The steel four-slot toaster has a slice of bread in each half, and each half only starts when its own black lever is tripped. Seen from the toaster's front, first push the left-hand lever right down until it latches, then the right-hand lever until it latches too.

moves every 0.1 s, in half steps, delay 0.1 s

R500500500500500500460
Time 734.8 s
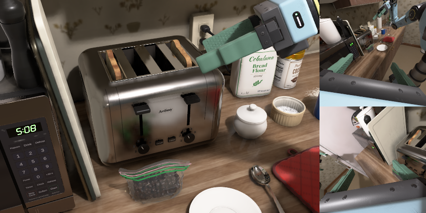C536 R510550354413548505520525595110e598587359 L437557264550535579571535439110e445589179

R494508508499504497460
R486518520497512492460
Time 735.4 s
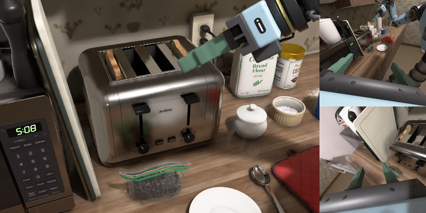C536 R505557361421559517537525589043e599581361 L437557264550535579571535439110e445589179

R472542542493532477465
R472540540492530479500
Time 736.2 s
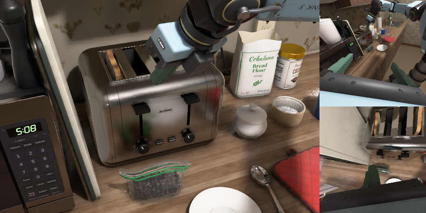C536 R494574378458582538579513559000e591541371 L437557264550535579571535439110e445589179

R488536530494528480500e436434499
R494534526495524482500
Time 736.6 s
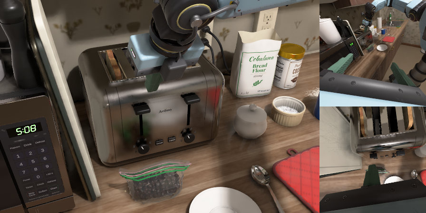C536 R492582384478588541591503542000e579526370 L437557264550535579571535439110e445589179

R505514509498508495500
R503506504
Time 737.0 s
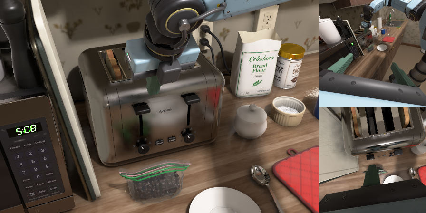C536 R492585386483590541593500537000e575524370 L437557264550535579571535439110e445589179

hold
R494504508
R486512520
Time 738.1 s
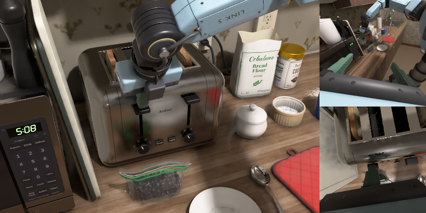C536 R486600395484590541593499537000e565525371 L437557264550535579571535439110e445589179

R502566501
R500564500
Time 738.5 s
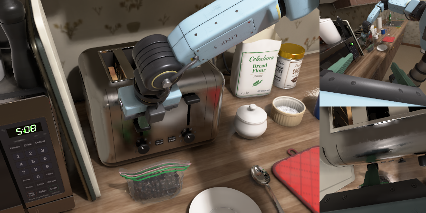C536 R486613395484590541593500537000e561528372 L437557264550535579571535439110e445589179

R503528499
R500510500
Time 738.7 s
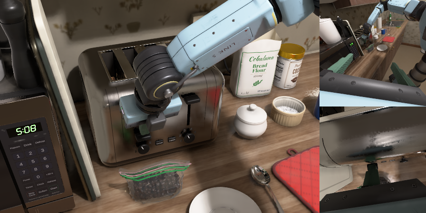C536 R486618395484590541593499537000e560530372 L437557264550535579571535439110e445589179

hold
hold
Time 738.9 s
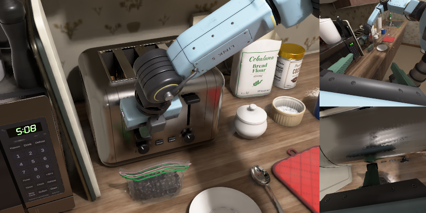C536 R486618395484590541593499537000e559530372 L437557264550535579571535439110e445589179

R500496500
R500478496
R503454493
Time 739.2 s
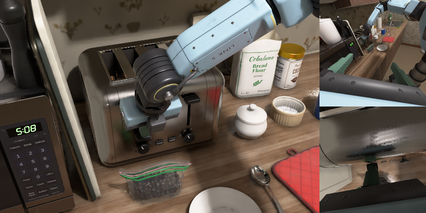C536 R486618395484590541593499537000e559530372 L437557264550535579571535439110e445589179

R515430492
R531418495
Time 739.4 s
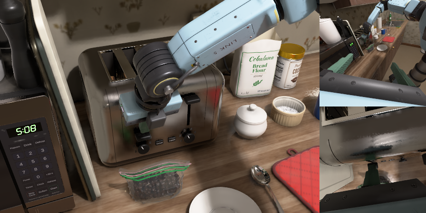C536 R487613394484590541593499537000e561529372 L437557264550535579571535439110e445589179

R550422506
R566432520
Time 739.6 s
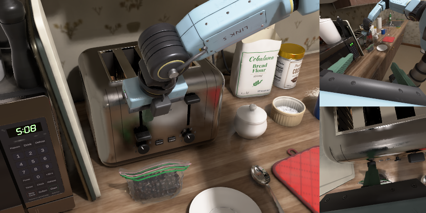C536 R490604393484590541593500537000e568527372 L437557264550535579571535439110e445589179

R575450533
R578470541
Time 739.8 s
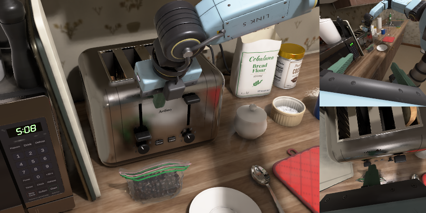C536 R497597395484590541593500537000e578530372 L437557264550535579571535439110e445589179

R570498539500500500500
R555520532
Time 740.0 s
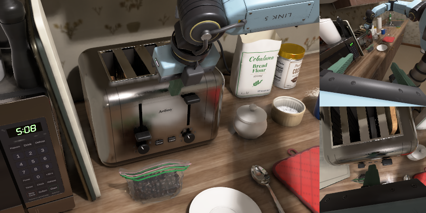C536 R505593399484590541593500537000e589539371 L437557264550535579571535439110e445589179

R535538521
R517550510
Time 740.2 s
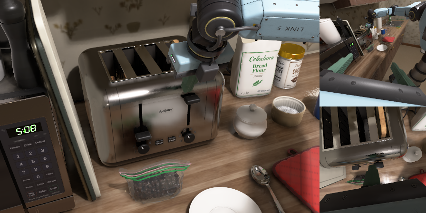C536 R511595403483590541593501537000e594553370 L437557264550535579571535439110e445589179

R507560503
R504564502
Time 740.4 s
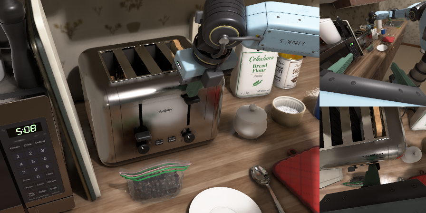C536 R513600404483590541593500537000e596559369 L437557264550535579571535439110e445589179

R502564501e500498500
R502562501e499490502
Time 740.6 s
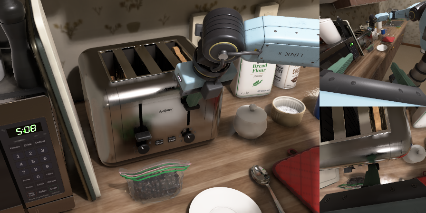C536 R514606404484590541593500537000e596561368 L437557264550535579571535439110e445589179

R502550501
R502538501
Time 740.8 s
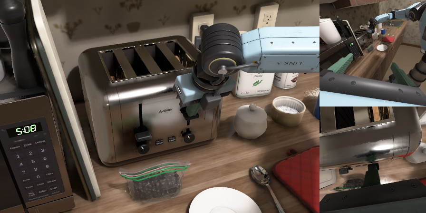C536 R513613404484590541593500537000e596560369 L437557264550535579571535439110e445589179

R502520501
R500504500
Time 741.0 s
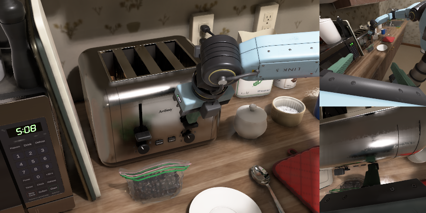C536 R514617404484590541593500537000e596559369 L437557264550535579571535439110e445589179

hold
hold
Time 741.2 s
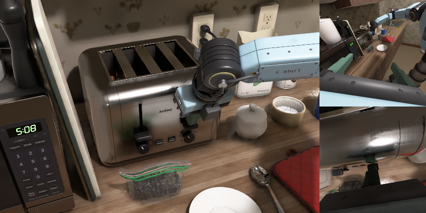C536 R514618404484590541593500537000e596559369 L437557264550535579571535439110e445589179

hold
R500500500
R499488497
R501468494
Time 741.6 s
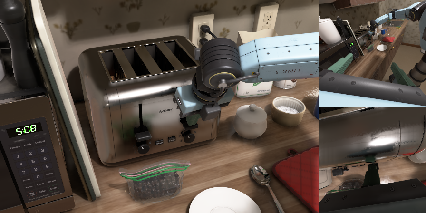C536 R514618404484590541593500537000e596559369 L437557264550535579571535439110e445589179

R505446485500500500540
R510428474500500500540
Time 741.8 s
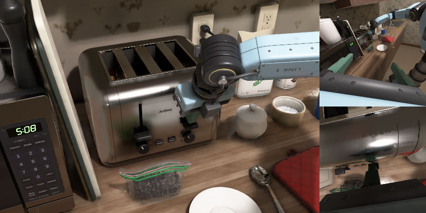C536 R514615404484590541593500537000e596560368 L437557264550535579571535439110e445589179

R513416462500500500540
R517414453499500497540
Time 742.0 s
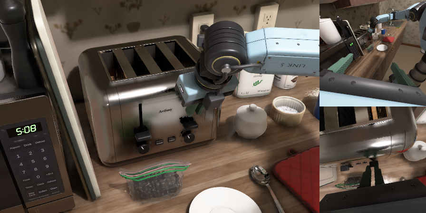C536 R515607401483590541593500537018e598564367 L437557264550535579571535439110e445589179

R517422449499500497540
R517434449500500500540
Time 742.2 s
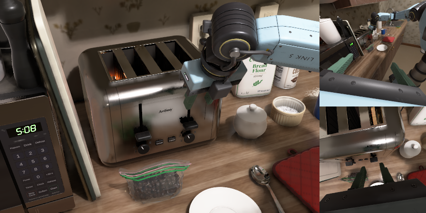C536 R517598396484590541593500537046e598565367 L437557264550535579571535439110e445589179

R517450455500500500540
R511466467500500500535
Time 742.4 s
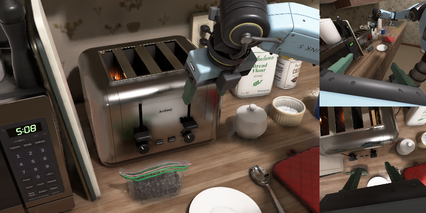C536 R518591390483590541593500537075e598566367 L437557264550535579571535439110e445589179

R507480481
hold
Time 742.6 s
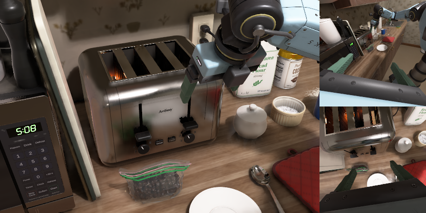C536 R520587386483589541593500537104e598566367 L437557264550535579571535439110e445589179

hold
hold
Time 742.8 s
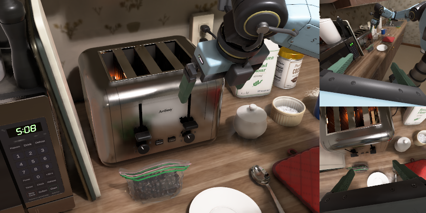C536 R520586385483590541593500537110e598566367 L437557264550535579571535439110e445589179

R498500499
hold
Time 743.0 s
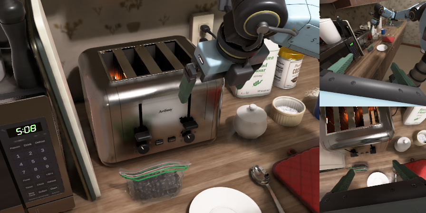C536 R520586385483590541593500537110e598566367 L437557264550535579571535439110e445589179

hold
hold
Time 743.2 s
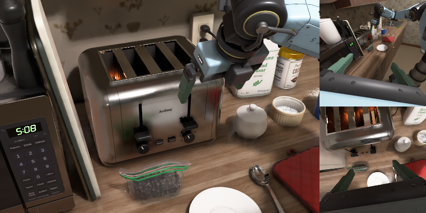C536 R520586385484590541593500537110e598566367 L437557264550535579571535439110e445589179

hold
hold
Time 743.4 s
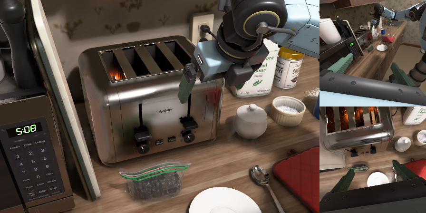C536 R520586385483590541593500537110e598566367 L437557264550535579571535439110e445589179

hold
hold
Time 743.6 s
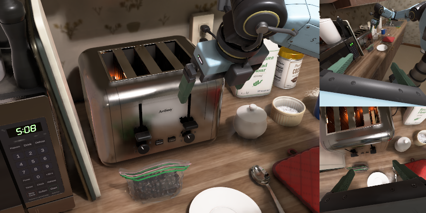C536 R520586385483590541593500537110e598566367 L437557264550535579571535439110e445589179

hold
hold
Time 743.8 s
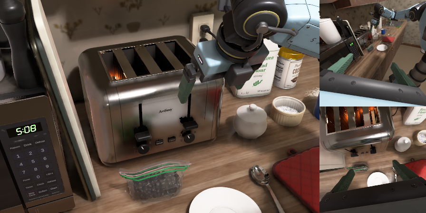C536 R520586385483590541593500537110e598566367 L437557264550535579571535439110e445589179

done
